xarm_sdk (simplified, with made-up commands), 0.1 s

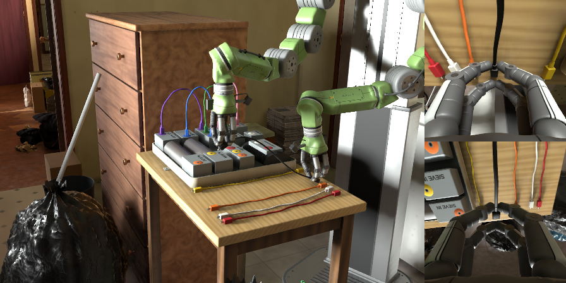R 603 -171 187, 0 0 -100, 46 89 0, 2, tips 19 -7 147, 18 11 146, -18 5 145, -18 -5 145. L 299 -16 30, -15 6 -99, -40 -92 0, 6, tips 18 9 147, 18 -13 147, -18 -7 147, -18 7 147. Base. Camera 1618 747 636, -69 -65 -31, -69 72 0
right.set_servo_cartesian([603.0, -171.1, 186.9, -179.9, 0.1, 152.9])
right.set_gripper_position(11)
right.move_thumb(18.8, -7.0, 146.5)
right.move_index(18.4, 10.6, 146.5)
right.move_middle(-18.4, 5.1, 145.4)
right.move_ring(-18.4, -5.0, 145.4)
left.set_servo_cartesian([299.3, -16.3, 29.9, 179.9, 9.3, -23.5])
left.set_gripper_position(42)
left.move_thumb(18.1, 9.5, 146.6)
left.move_index(18.4, -12.8, 146.7)
left.move_middle(-18.4, -6.8, 147.3)
left.move_ring(-18.4, 6.7, 147.3)
base.move(0.0, 0.0, 0.0)

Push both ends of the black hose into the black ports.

right.set_servo_cartesian([603.1, -171.2, 186.9, -179.9, 0.1, 152.9])
right.set_gripper_position(0)
right.move_thumb(18.8, 11.7, 136.7)
right.move_index(18.4, -16.2, 132.6)
right.move_middle(-18.4, -17.7, 132.5)
right.move_ring(-18.4, 17.7, 132.6)
left.set_servo_cartesian([299.4, -16.4, 29.9, 179.9, 9.3, -23.5])
left.set_gripper_position(29)
left.move_thumb(18.1, 9.2, 146.2)
left.move_index(18.4, -10.7, 146.6)
left.move_middle(-18.4, -3.7, 146.5)
left.move_ring(-18.4, 3.6, 146.5)
base.move(0.0, 0.1, 0.0)
